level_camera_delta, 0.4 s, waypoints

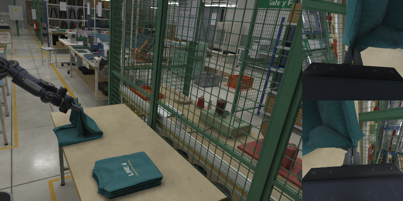R -449 659 1473, 76 49 42, 43 -87 24, 2. L -561 671 1685, 76 49 42, -42 87 -24, 4. Base. Camera 904, 3 35 94, 100 -8 0

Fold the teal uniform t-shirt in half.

R463541483500500500498 L466540483500500500498 B500500500
